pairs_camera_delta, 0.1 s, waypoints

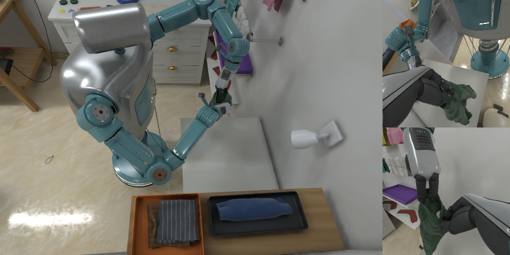R 127 -102 974, -18 -16 97, 98 -14 16, 0, tips 16 41 125, 23 52 126, 4 48 125. L 143 -189 969, 7 25 97, 44 -88 20, 0, tips 15 -45 124, 25 -51 126, 4 -48 126. Base. Camera 1079, 8 -51 -86

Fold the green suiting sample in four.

R: position x=+0 y=+3 z=+1 rotation rx=+0.5 ry=-0.5 rz=-0.2 thumb thumb_x=+0 thumb_y=+19 thumb_z=-7 index index_x=-3 index_y=-15 index_z=-6 middle middle_x=+0 middle_y=-5 middle_z=-3 | L: position x=+1 y=-2 z=+1 rotation rx=+0.1 ry=-0.2 rz=-0.4 thumb thumb_x=+2 thumb_y=-16 thumb_z=-7 index index_x=-5 index_y=+14 index_z=-6 middle middle_x=+1 middle_y=+7 middle_z=-4 | base forward=+0 left=+0 turn_left=+0.0
